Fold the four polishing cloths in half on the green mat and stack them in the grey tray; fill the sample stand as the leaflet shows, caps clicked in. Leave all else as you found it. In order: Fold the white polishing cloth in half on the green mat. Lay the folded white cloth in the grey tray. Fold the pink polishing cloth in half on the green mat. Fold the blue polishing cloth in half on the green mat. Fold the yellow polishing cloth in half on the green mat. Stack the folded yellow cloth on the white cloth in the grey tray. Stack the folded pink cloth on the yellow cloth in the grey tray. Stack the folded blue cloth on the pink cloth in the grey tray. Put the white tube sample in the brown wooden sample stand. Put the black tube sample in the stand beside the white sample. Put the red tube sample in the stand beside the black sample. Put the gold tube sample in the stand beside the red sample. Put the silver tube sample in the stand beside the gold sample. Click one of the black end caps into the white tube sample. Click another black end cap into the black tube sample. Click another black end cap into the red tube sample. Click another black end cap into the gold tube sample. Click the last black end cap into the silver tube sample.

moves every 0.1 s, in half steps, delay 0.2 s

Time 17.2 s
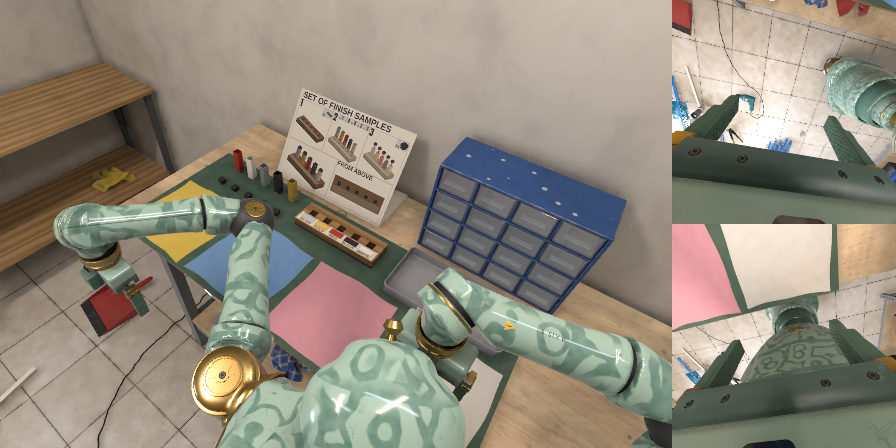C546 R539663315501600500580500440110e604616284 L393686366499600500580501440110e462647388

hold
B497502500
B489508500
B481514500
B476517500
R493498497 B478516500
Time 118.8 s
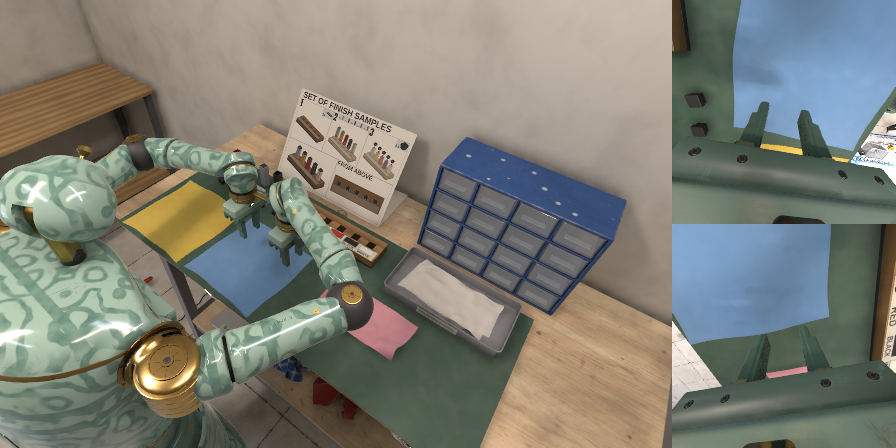C546 R474707412500600500561500579038e510661350 L443708436500600500440500420038e375660459

R448508487 L449508494500502500500
R466520486 L467520488
R481532484 L481532484
R491542485 L490540487
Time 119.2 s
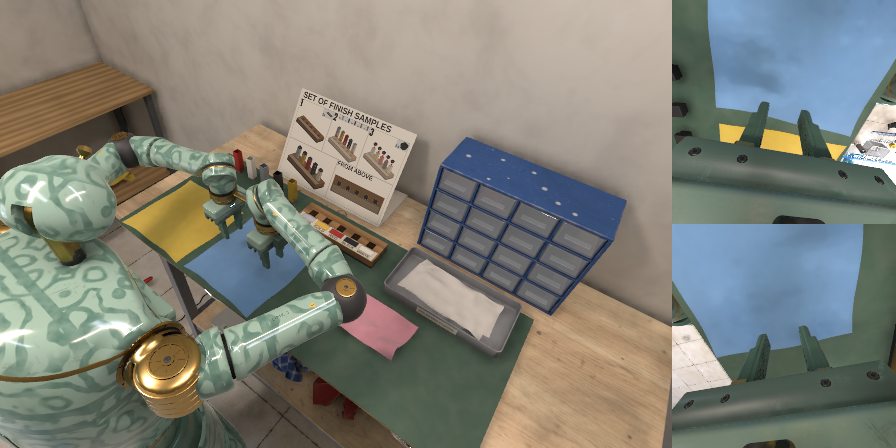C546 R464709410500600500561500579038e508663353 L433710435501600500439500421038e366662462

R494542490 L495542491
R497536495 L497536495
R498526497 L497526495
R499514498 L498512497
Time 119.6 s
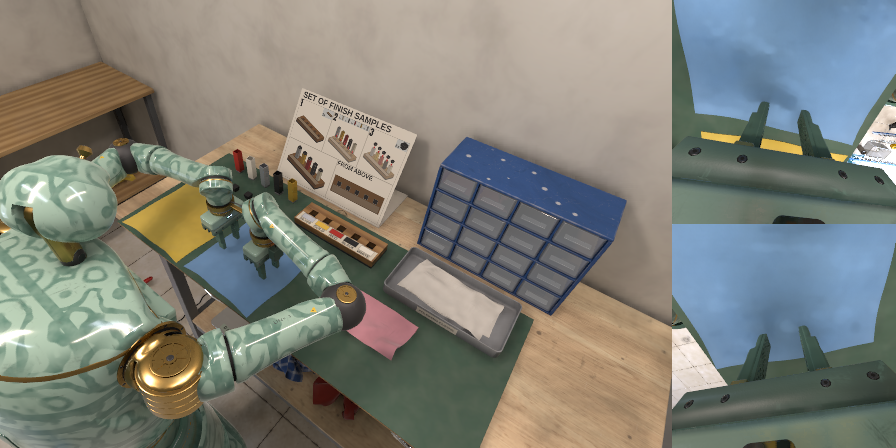C546 R462717408500600500561500579038e508669352 L431718433500600500439500421038e366667462

L499504498
hold
hold
hold
R499500498 L500502500
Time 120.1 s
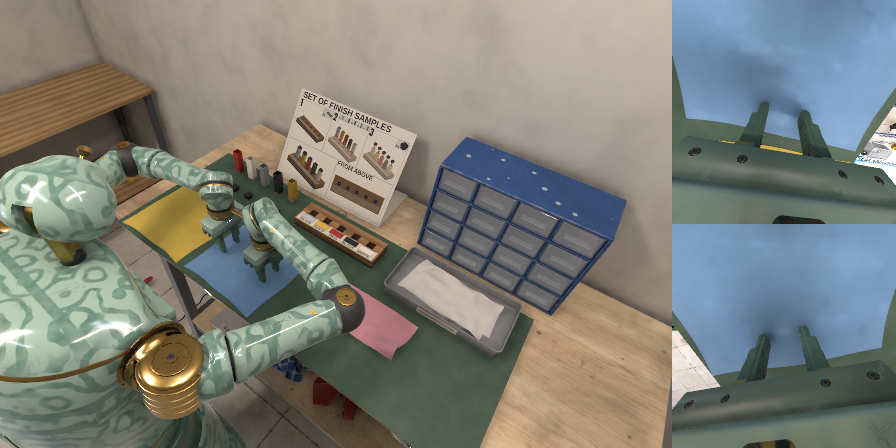C546 R462719408500600500561500579038e508670352 L431720433500600500439500421038e366668462

R499504498 L500504500
R499506498 L499504498
R500506500 L499504498
R500504500 L499504498
R500504500500498500494 L500504500502500499494
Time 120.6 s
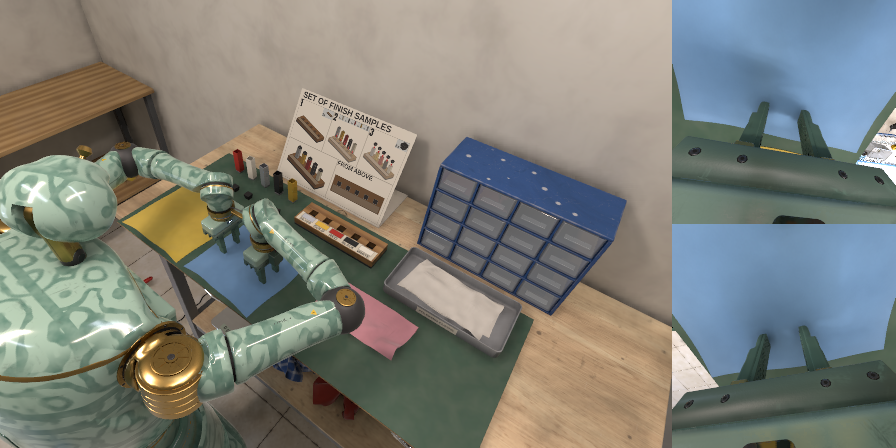C546 R462720408500600500561500579038e508671352 L431721433500600500439500421038e365669462

L500502500
R499502498
R499504498 L500504500
hold
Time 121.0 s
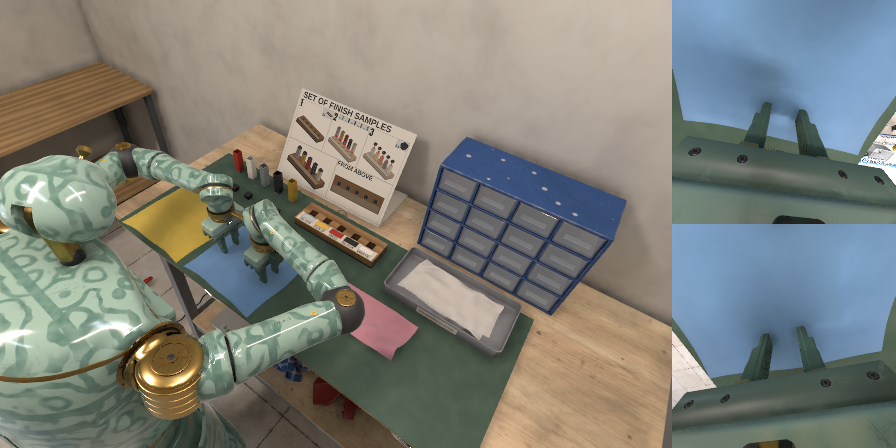C546 R462721408500600500561500580032e508671352 L431721433500600500439500421032e365669462

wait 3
R499506498
hold
R499504498
hold
R499504498500500500493 L500506500500500500493
hold
L500504500
hold
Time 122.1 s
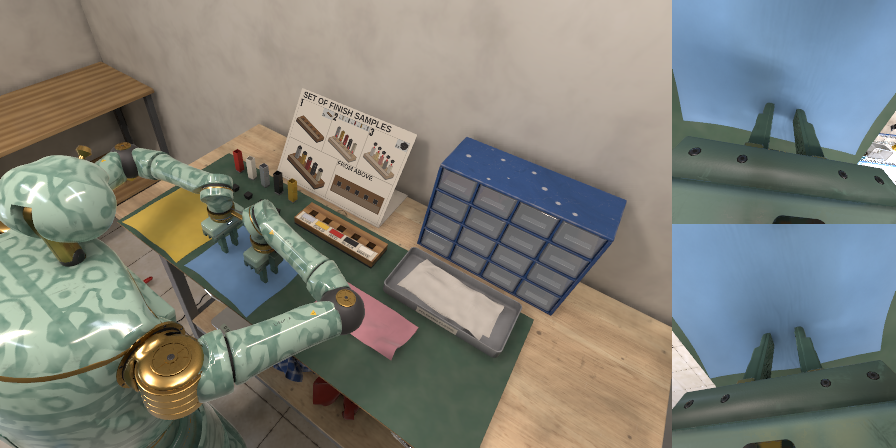C546 R462721408500600501561499579026e508671352 L431721433500600500439500421026e366669462

R500506500500500500493 L500504500500500500493
hold
R500504500500500500493 L500504500500498500493
hold
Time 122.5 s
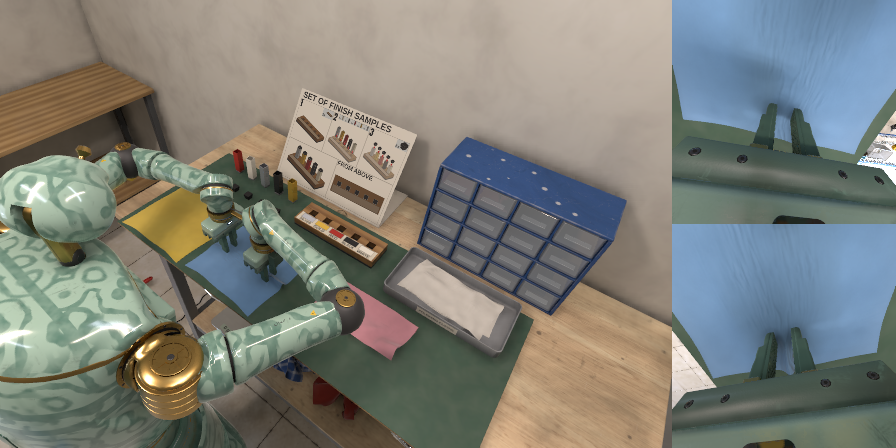C546 R462721408500600501561499579019e508671352 L431721433500600500439500421019e366669462

R502504499499500498494 L501506502500500500495
hold
R502506499500500500495 L501504502500500500495
R502506499498500501495
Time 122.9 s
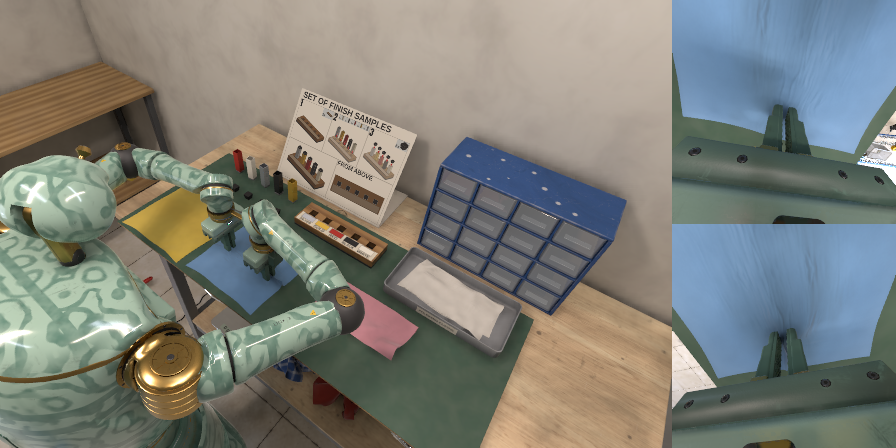C546 R462721408501600500560499580009e508671352 L431721433500600500439500421006e366669462

hold
R502504499
L500506500
R502506499
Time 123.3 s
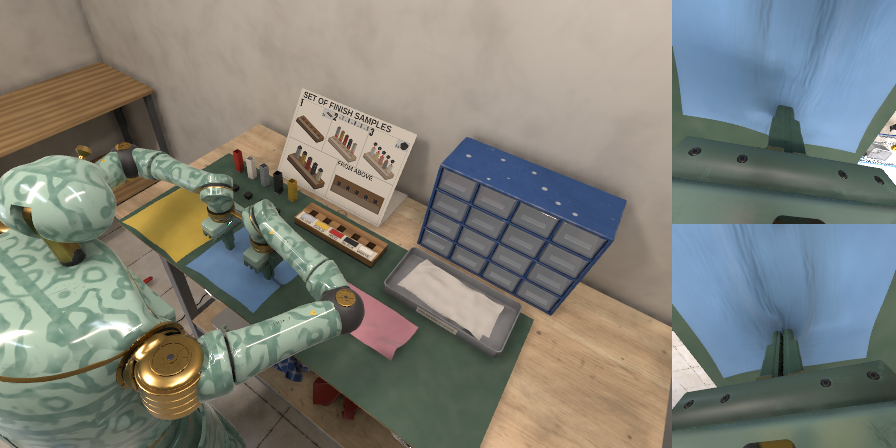C546 R462721408500600500560500580002e508671352 L431721433500600500439500421000e366669462

hold
L500504500
hold
hold
R502504499 L500506500
hold
hold
R502506499 L500504500
hold
hold
L500506500
R502504499
hold
R502506499
L500504500
hold
hold
L500506500
R502504499
hold
R502506499
L500504500
hold
hold
L500506500
R502504499
hold
R502506499
L500504500
hold
hold
L500506500
R502504499
hold
R502506499
hold
L500504500
hold
L500506500
hold
R502504499
hold
R502506499 L500504500
hold
hold
L500506500
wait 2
R502502499 L500500500
R502498499500502500500 L500494500500500500533
R501492497 L501488502
R501486497 L501486502500500500540
R499480498 L500490500500500500524
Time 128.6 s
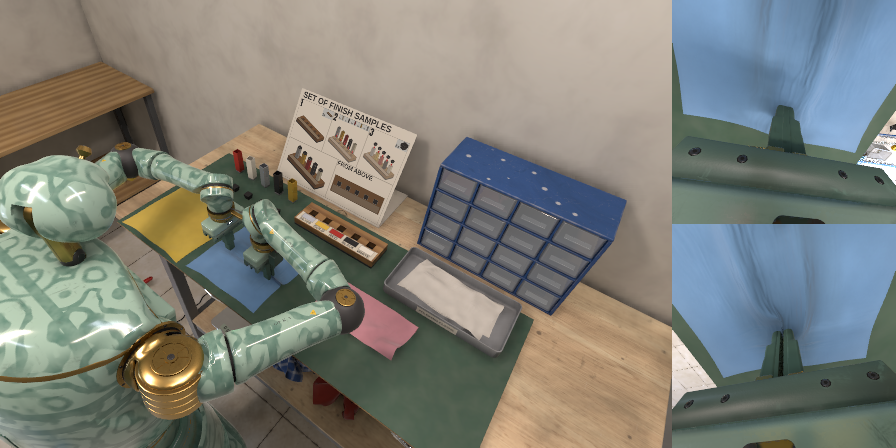C546 R462720408500600500561500579002e508671352 L431721433500600500439500421024e366669462

R498480501 L500496500
R498480501 L500502500
R500482500 L500508500
R499486498 L500510500
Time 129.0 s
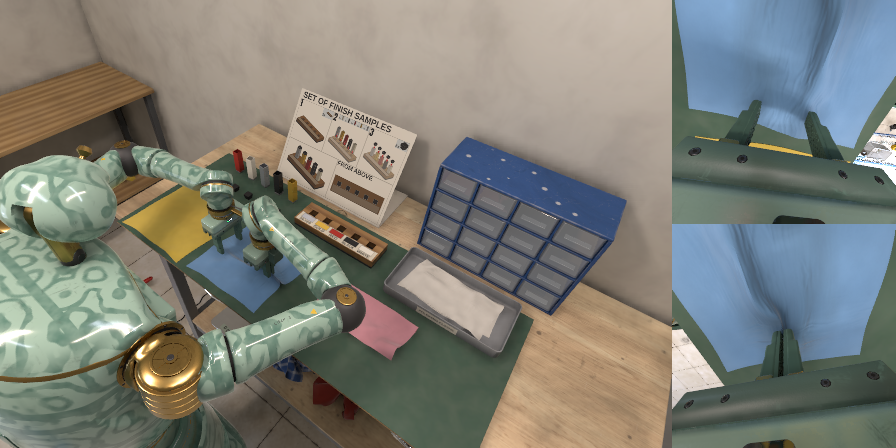C546 R462717408500600500561500579002e508668352 L431719433500600500439500421057e366668462

R499492498 L500508500
hold
hold
hold
